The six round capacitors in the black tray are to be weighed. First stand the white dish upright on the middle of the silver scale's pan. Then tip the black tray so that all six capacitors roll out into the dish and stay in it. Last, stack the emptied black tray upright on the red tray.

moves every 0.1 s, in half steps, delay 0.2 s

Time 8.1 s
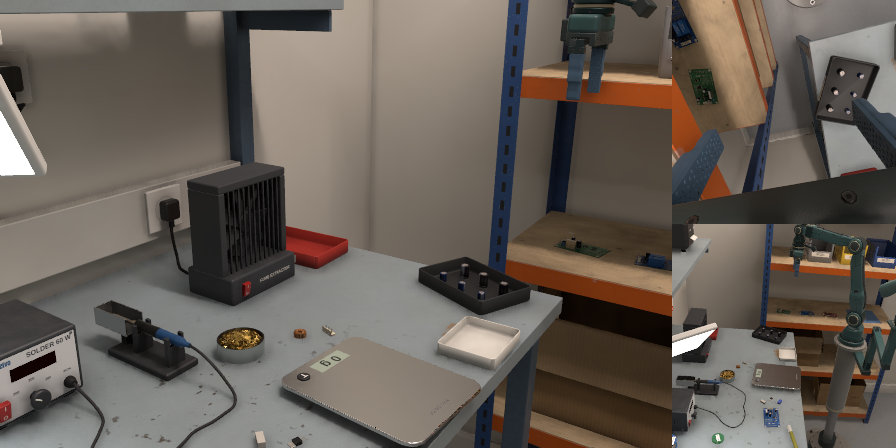C519 R605541533500600500442500418110

hold
R491510495500494500500
R479526485500484500500
R460548469499470502500
R447564456499458502500
R439576447498452503500
R436580443498450503500
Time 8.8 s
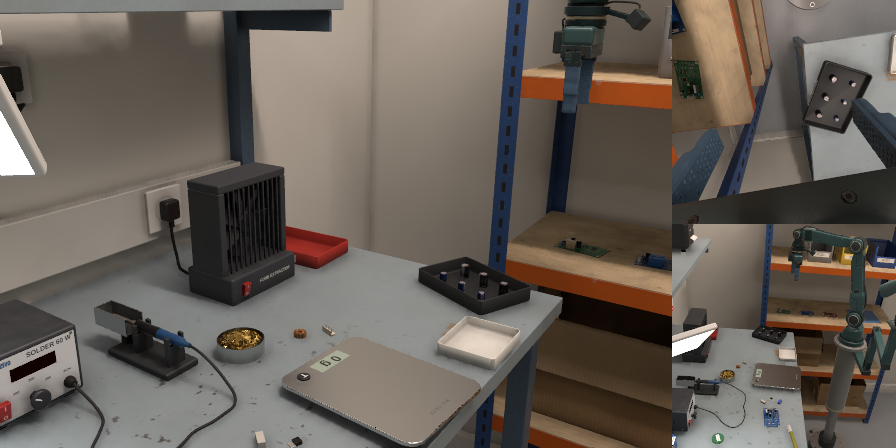C519 R599549528500600499458499409110

R437582439498450503500
R437580439498450503500
R439578438497452505500
R440580436496452507500
R441578434498452508500
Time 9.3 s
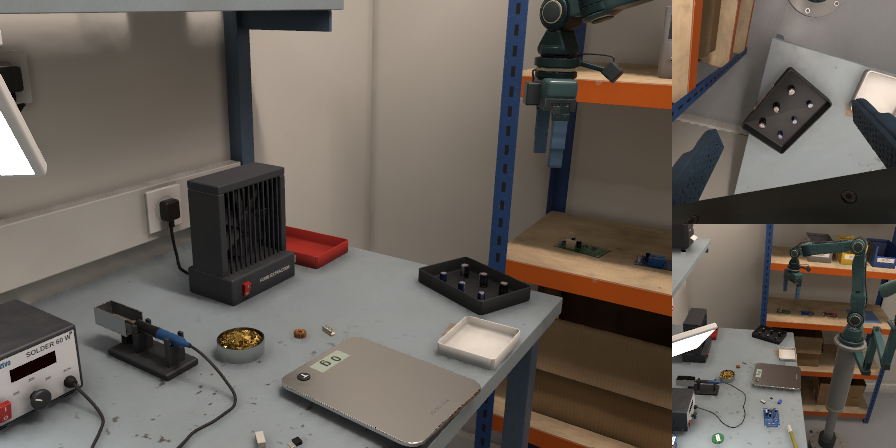C519 R584568514498600497498497400110

R441578434498452508500
R442578433498452508500
R445578432498452508500
R446578430498452508500
R447578429498452508500
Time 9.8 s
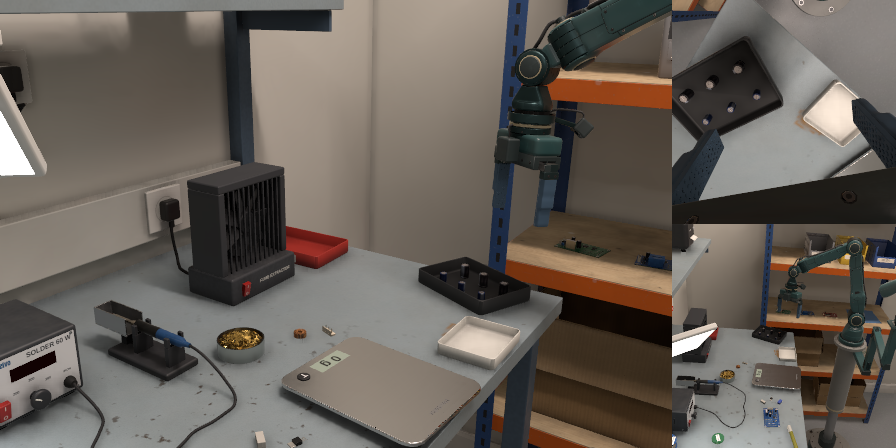C519 R571586499494600494534496406110

R447578429498452508500
R448578427498452508500
R453578430498456508500
R459578433498458508500
R470568445498466508500
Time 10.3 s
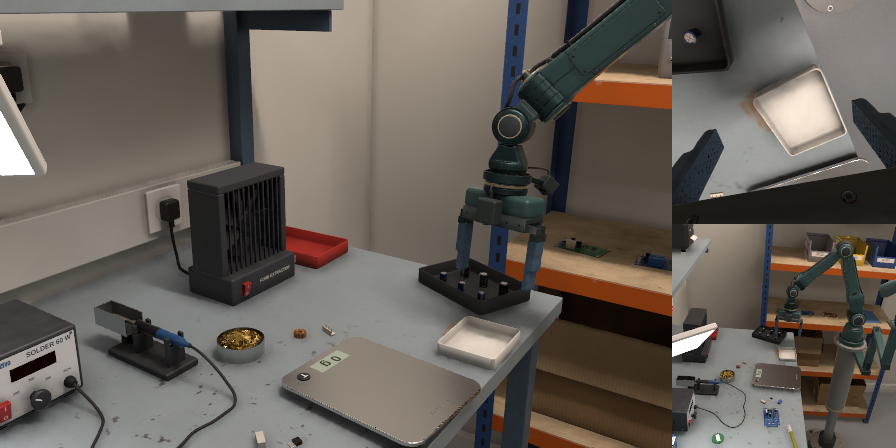C519 R558607480492599488571498430110

R480548463499478506500
R491526480500490504500
hold
hold
hold
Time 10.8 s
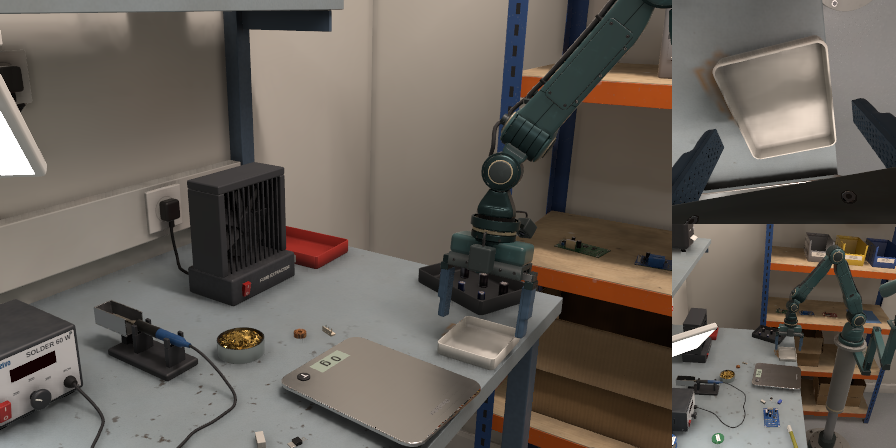C519 R554617471490598486582500443110

R501508503
R501520503
R502530501
R500532500
R499528497
R498522499
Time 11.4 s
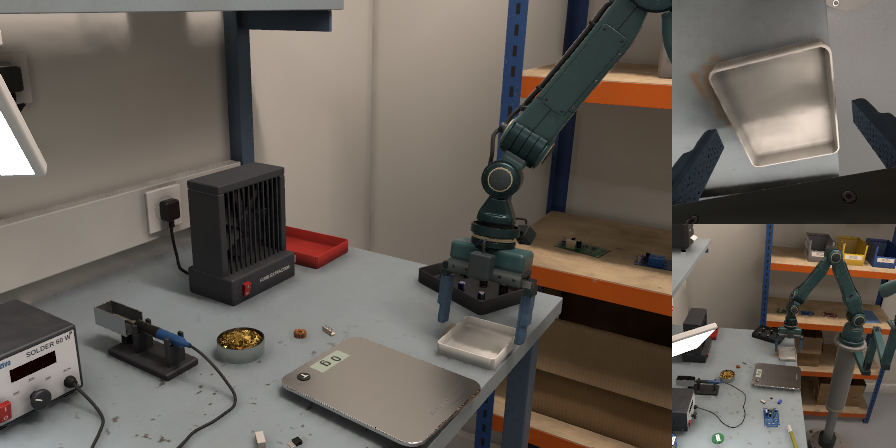C519 R554621471490598486582500443110

R500512500
hold
hold
R500500500500500500476
hold
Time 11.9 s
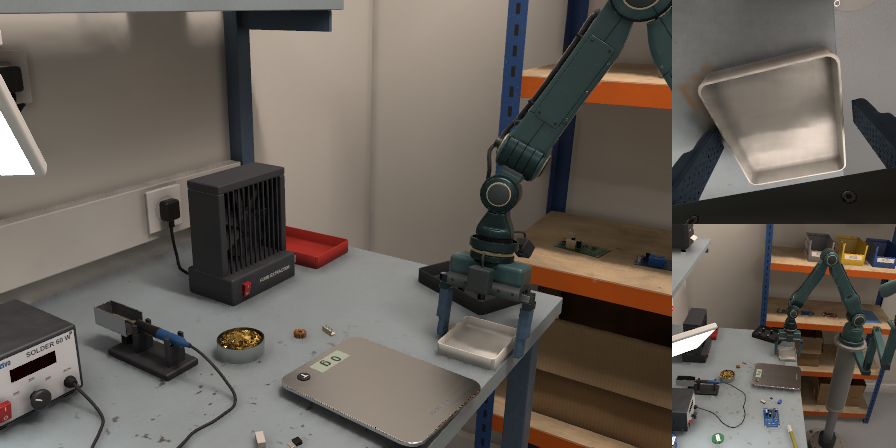C519 R554625471490598486582500443110

hold
hold
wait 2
R500498500
R500486500
R500474500
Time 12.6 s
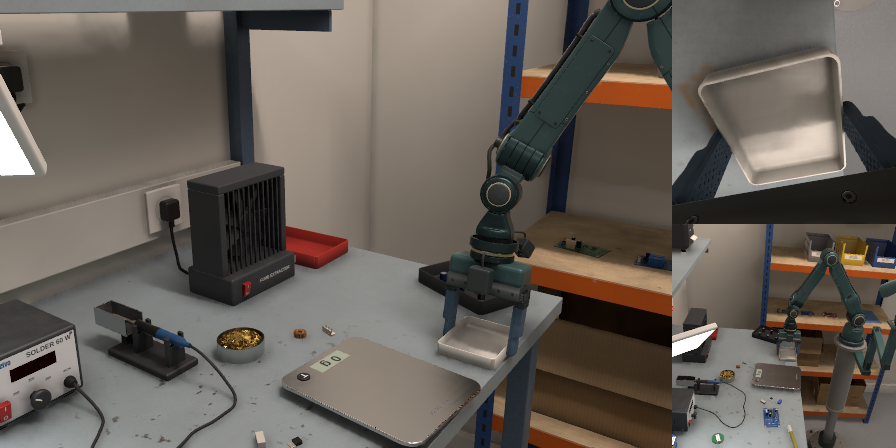C519 R554625471490598486582500443090

R500466500
R500470500
R500480500
hold
hold
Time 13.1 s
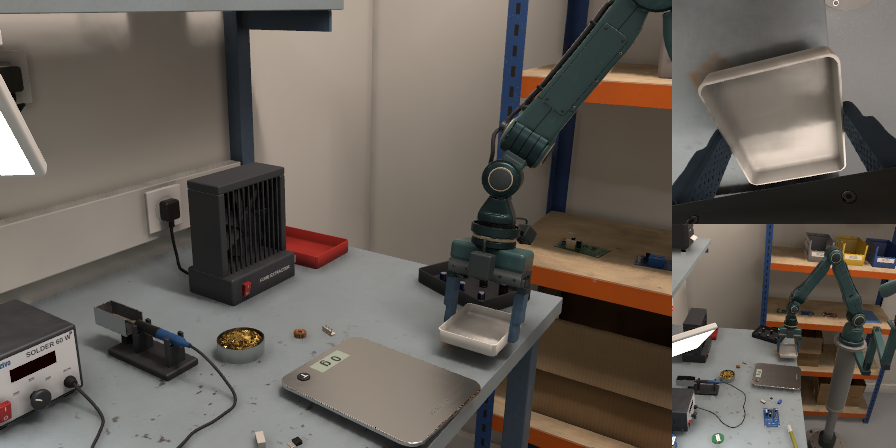C519 R554619471490598486582500443090

hold
R482494487500498500500
R463488473500496500500
R442482453500494500500
R428482441500492500500
R418488430500492500500
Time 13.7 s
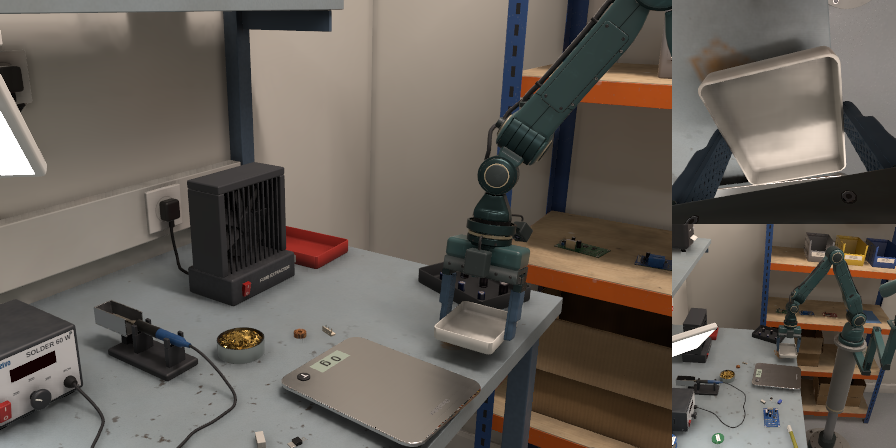C519 R549617468490598486583500444090

R416494426500492500500
R418498423500492500500
R421500422499492502500
R426508425499494502500
R434514432499494502500
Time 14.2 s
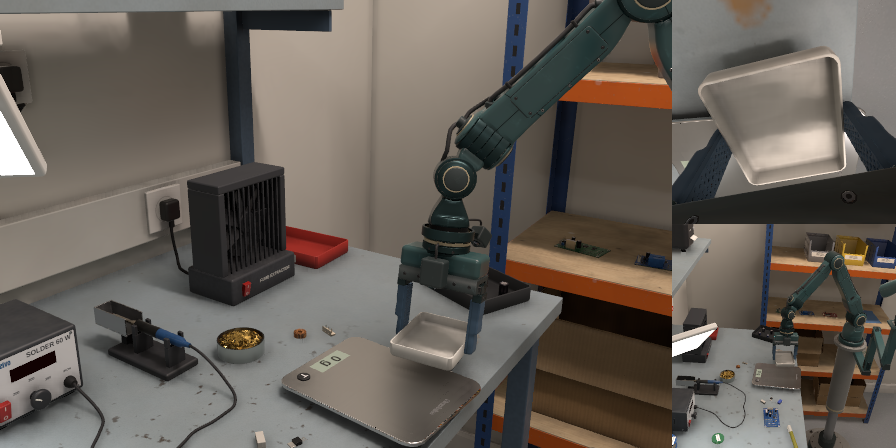C519 R532615452492599486586500449090

R453516451
R473514472500498500500
R488514488
R494514494
R499514497
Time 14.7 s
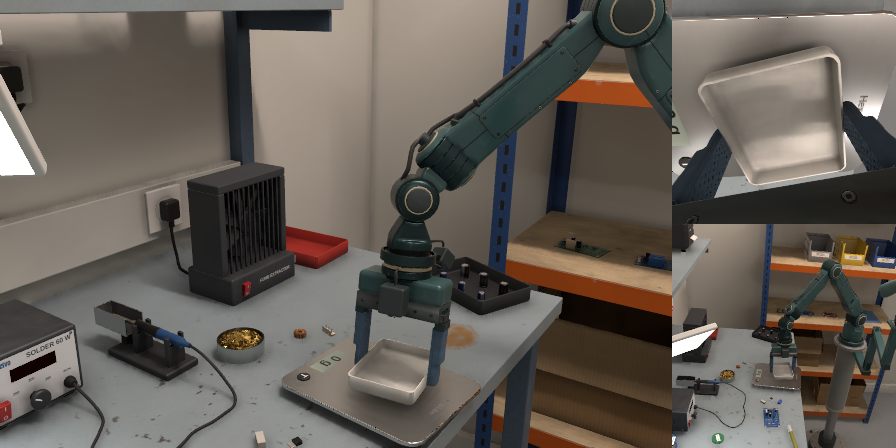C519 R519618438492599485588500453090

R500512500500500500520
hold
hold
hold
hold
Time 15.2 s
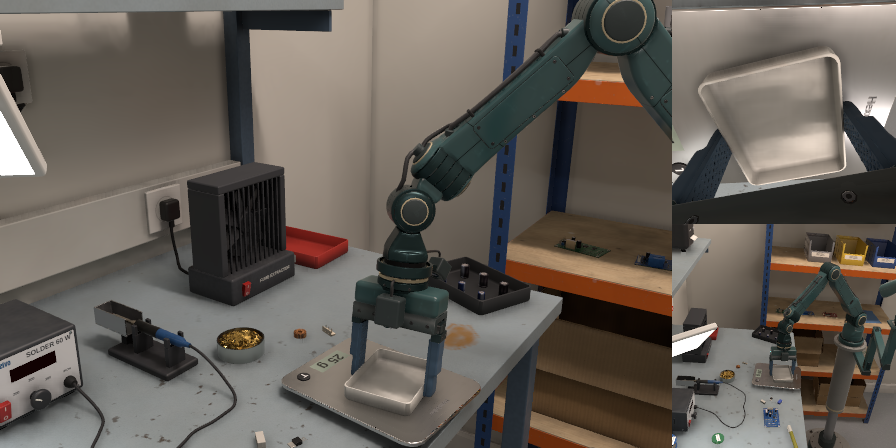C519 R518621437492599485588500453101

hold
hold
hold
R500484504499504502500
R502466513500512504500
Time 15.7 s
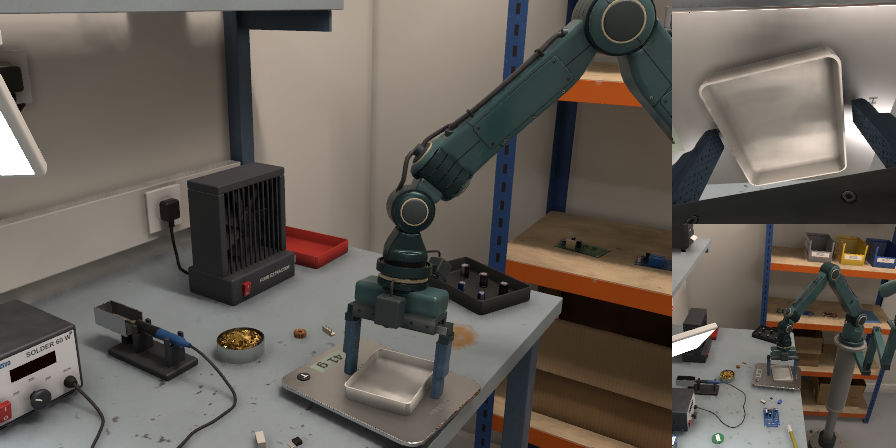C519 R518621437492599485588500453110

R506448529502528508500
R511444544502544513500
R515452556501554517500
R518466562503558518485
R520478563503558518500
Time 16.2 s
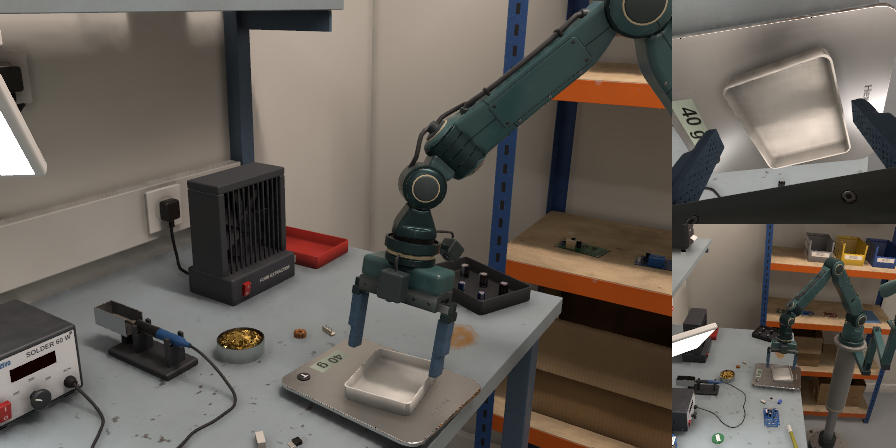C519 R519611443482598488576506436110

R522486565503558518470
R524492566502558520500
R526496569502558520482
R529500569502558520500
R530500570502558520485
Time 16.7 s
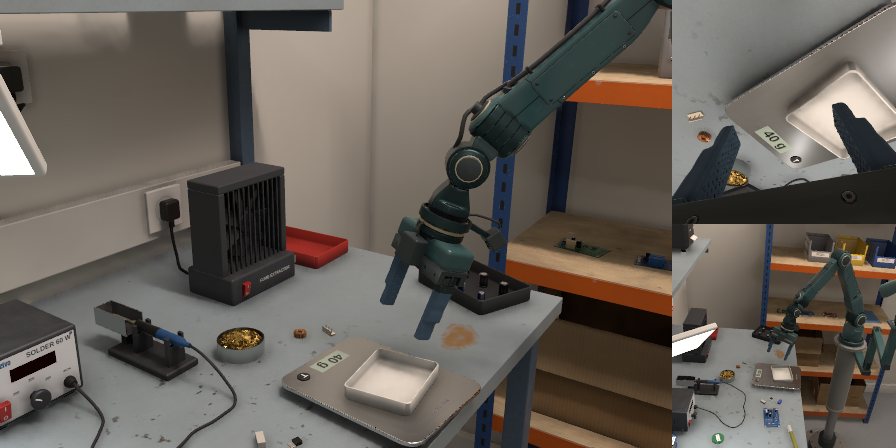C519 R524607457466594501540516410080

R535502570504558521500
R537504574504558521485
R539504575503558523500
R542506574501558522485
R544506573502558524500
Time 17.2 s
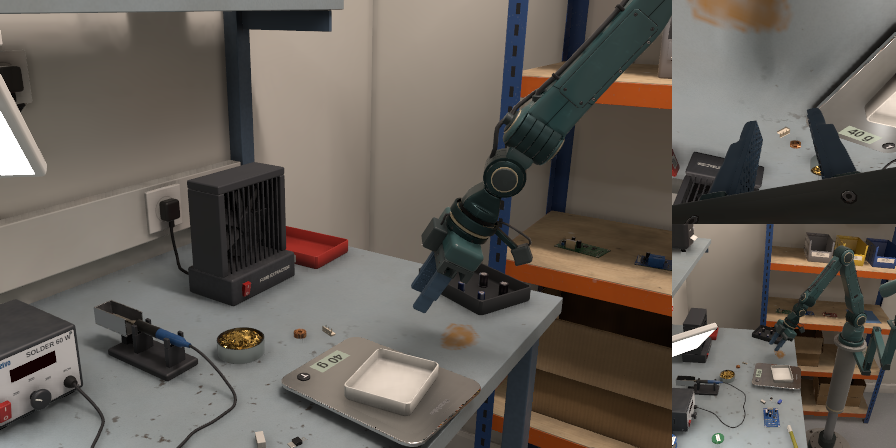C519 R532607477455586524485520403034

R546508574503556523500
R550508577502556524500
R551512578502556524500
R554518577501556526500
R552524569502552524500
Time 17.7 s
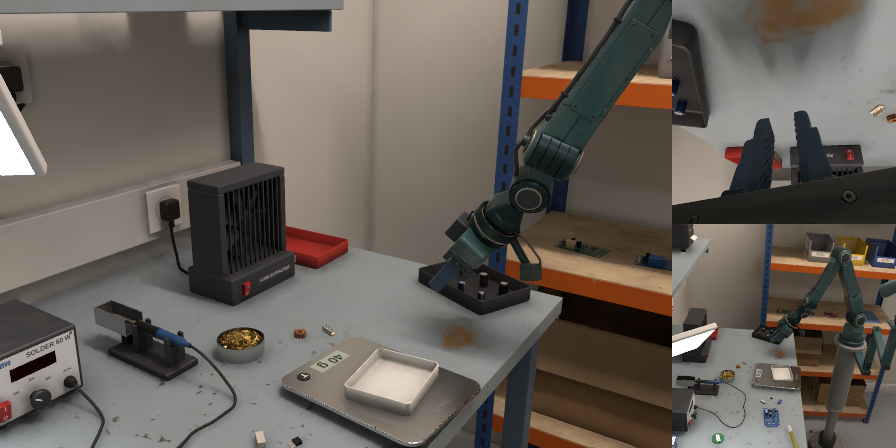C519 R543609495456577546439512422019

R541524555502542520500
R529522536502528513500
R515514518500514507500
hold
hold
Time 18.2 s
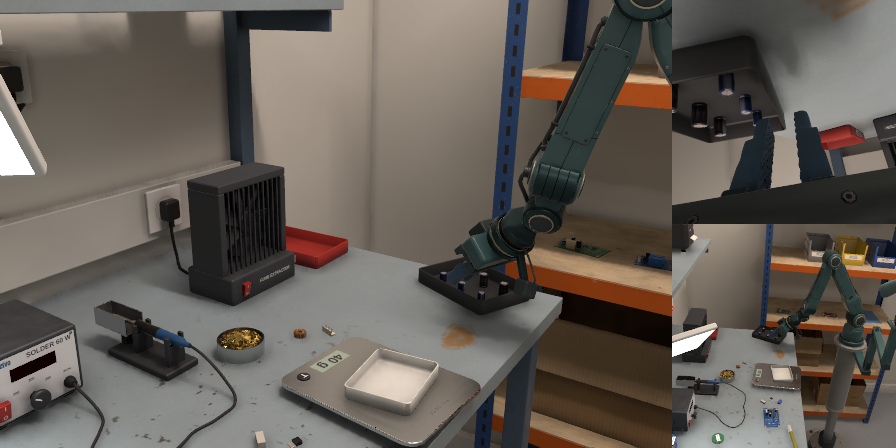C519 R552614509463570561415501447019

hold
R500510500
R500522500
R500532500
R500534500
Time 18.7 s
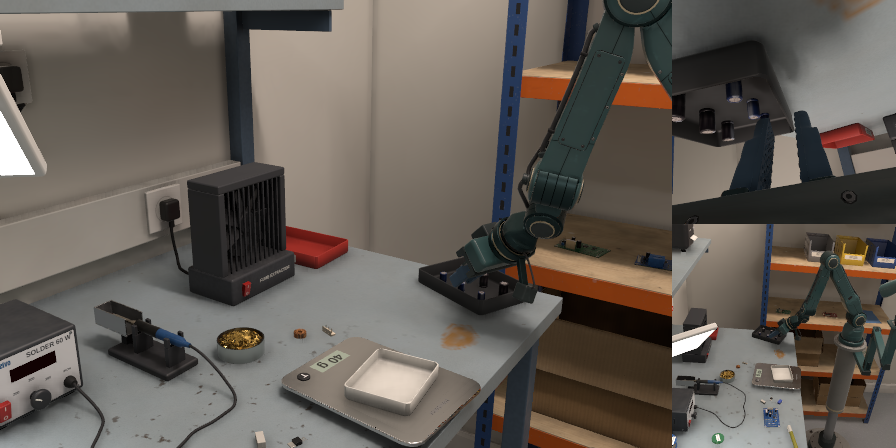C519 R553616509463570561414500448019

R500530500
R500524500
hold
hold
R500500500
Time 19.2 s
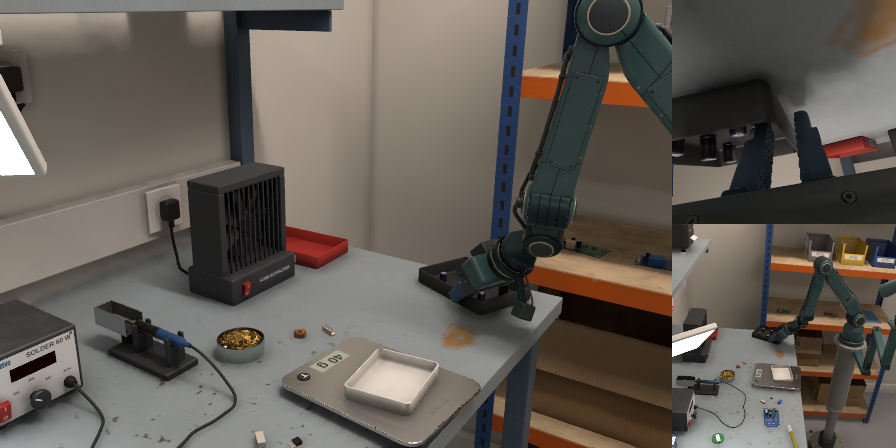C519 R553623509463570561414500448019

R500500500500500500481
hold
hold
hold
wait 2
R500494500
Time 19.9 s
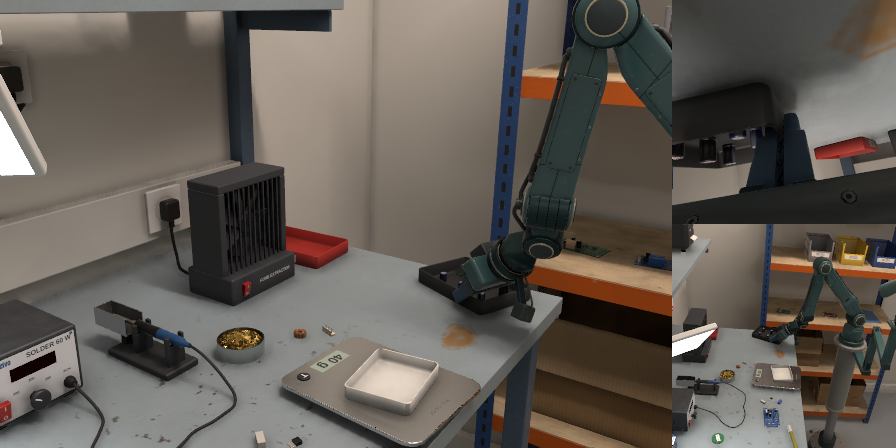C519 R553623509463570561414500448002

R500484500
R500470500
R500458500
R500456500
R500464500
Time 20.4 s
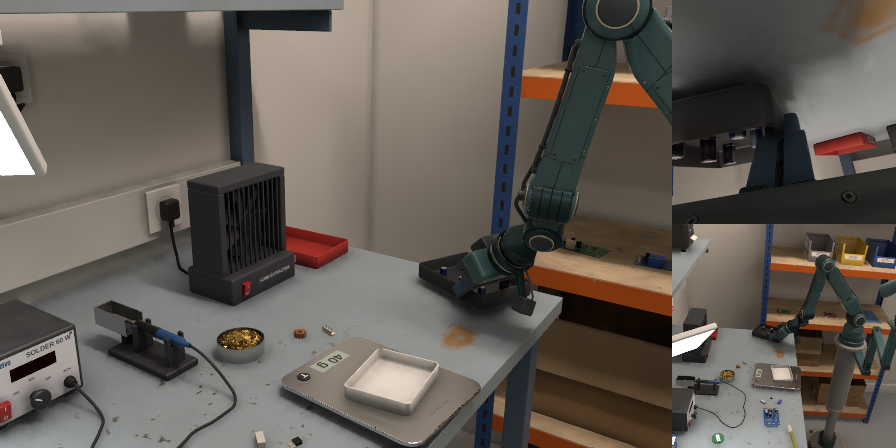C519 R553618509463570561414500448002

R500476500
hold
R500496500
hold
hold
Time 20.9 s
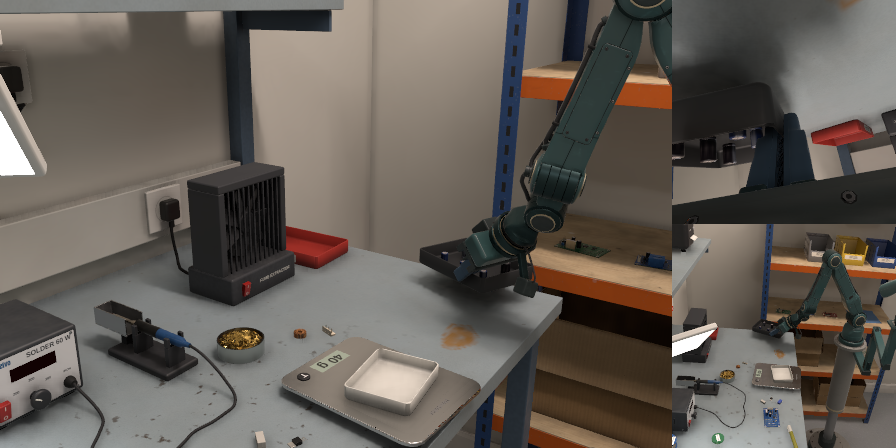C519 R553613509463570561414500448002

R487494478503496499500
R474486454503492499500
R460478422501488498500
R455474405500484500500
R448470392500482500500
R449472390500482500500
R452472389500482500500
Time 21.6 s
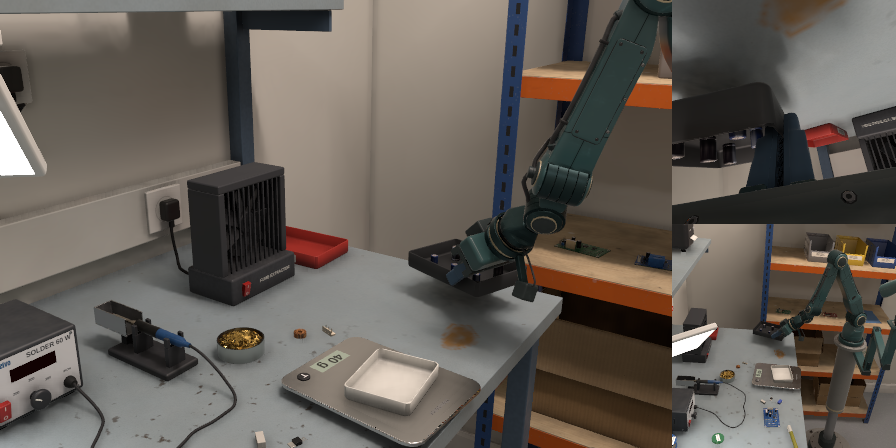C519 R545608493458569558419501441002

R454472386500482500500
R459472386500482500500
R461472383500482500500
R465476383496484500500
R467478380487486499500
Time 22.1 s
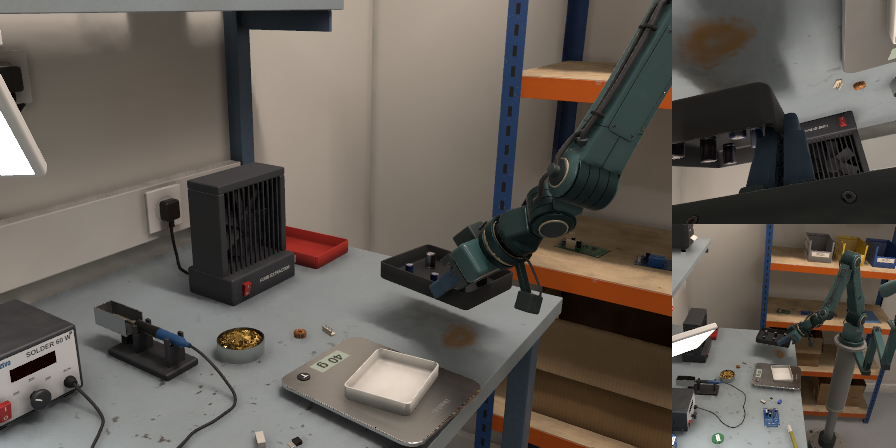C519 R535602466450570552429501430002

R473482379476490497500
R475482378465492495500
R476480381460496492500
R476474388456500492500
R474470396456502492500
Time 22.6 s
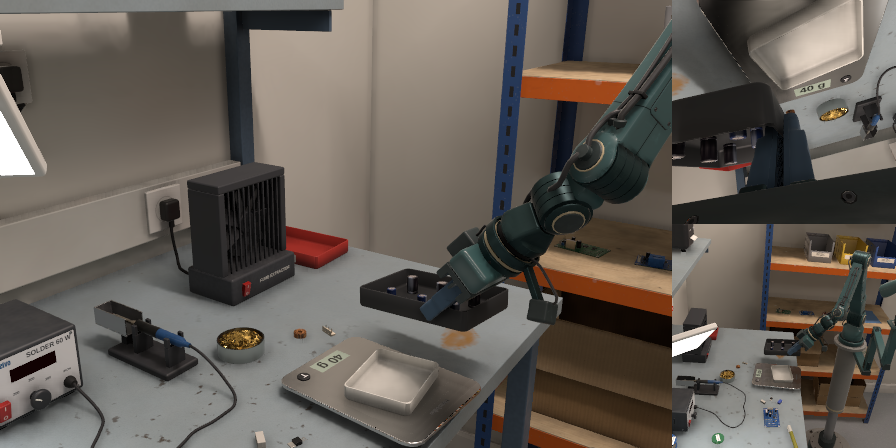C519 R529597437448578534435489425002

R472468406456506492500
R469466420457508493500
R467468434456512495500
R466468452458514496500
R466470468458516496500
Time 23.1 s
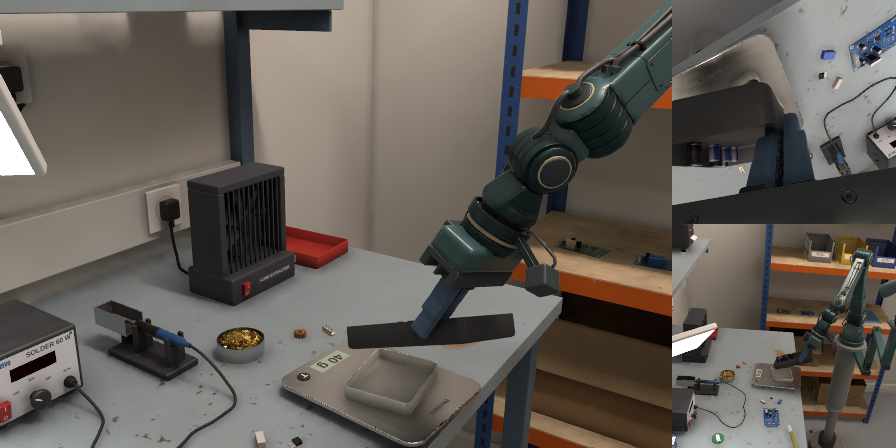C519 R522590413455589505431469435002

R466470487460518497500
R468472502460520497500
R471476517461522500500
R474478531462522501500
R480482541462522501500
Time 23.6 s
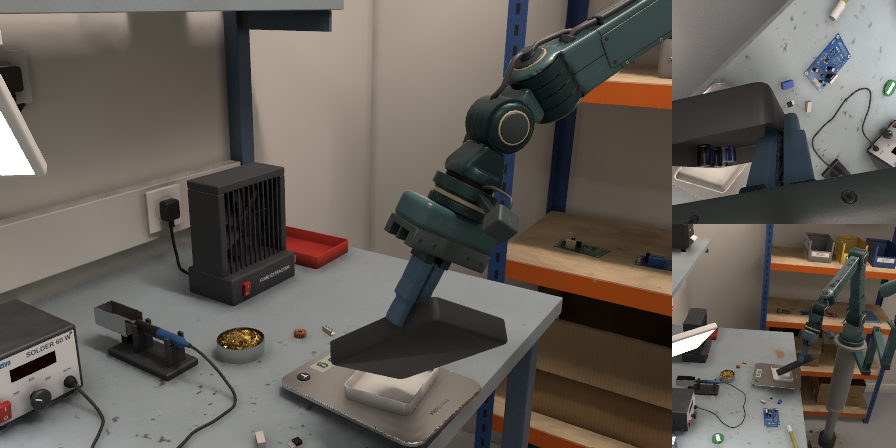C519 R515583408457588481421453460002

R483486548461522502500
R487492553461522502500
R490496555460520504500
R496500556460518504500
R503504558459516506500
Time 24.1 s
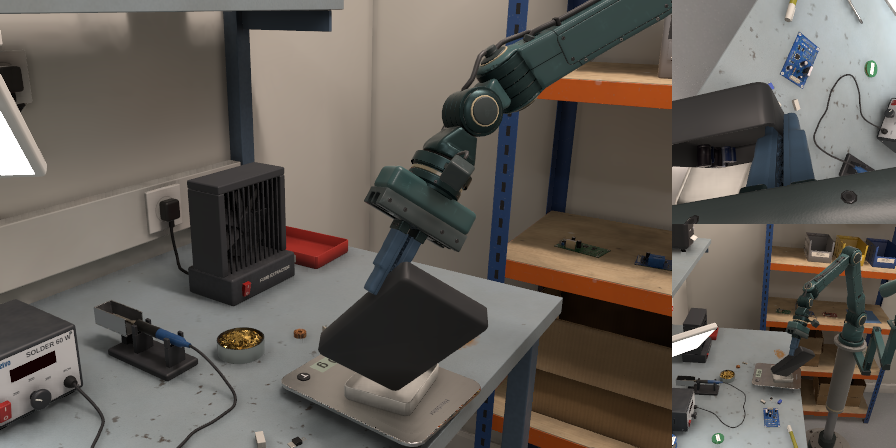C519 R510579419451578462417444493002

R507506558460514509500
R511508560459512510500
R513508557459508510500
R513506552462506510500
R512506542469506509500
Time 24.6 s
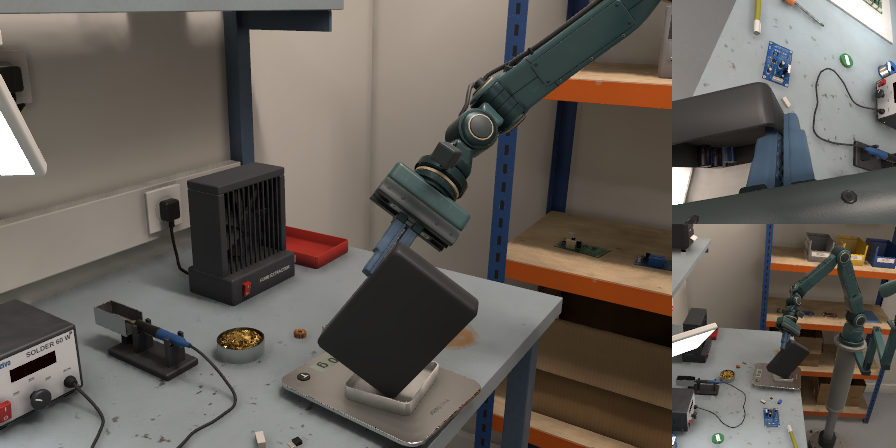C519 R511580433441558444422442523002

R511506532477504507500
R510506527481502508500
R508508526482500506500
R508508526482500506500
R508508526482500506500
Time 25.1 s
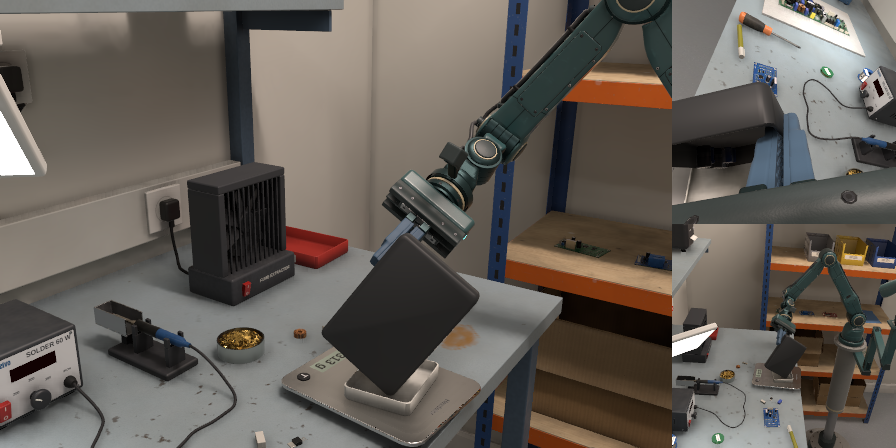C519 R513581442435539435427445539002

R509510524481500508500
R509510524481500508500
R509512524481500508500
R509512524482500506500
R508510519485500505500
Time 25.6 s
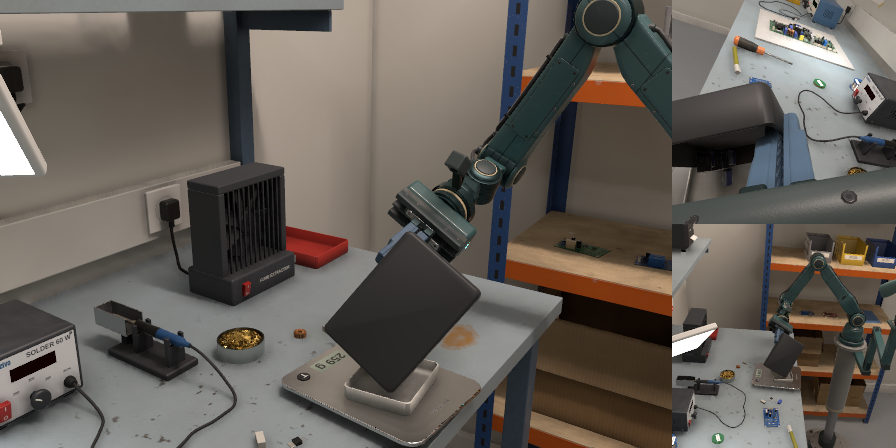C519 R515583448433525430430448548002

R505506515491500504500
R503504507496500502500
R501500503
R500496500
R500490500
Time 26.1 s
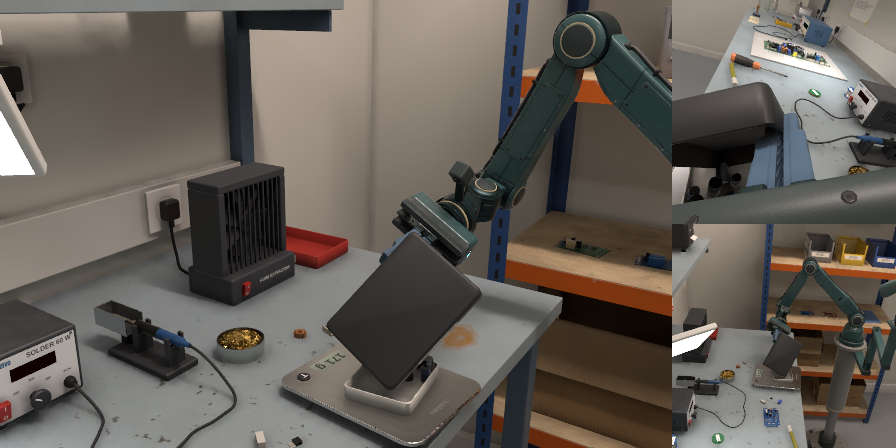C519 R517584452432515428432450553002

R500484500498500499500
R500478500
R500474500
R500476500
R500482500
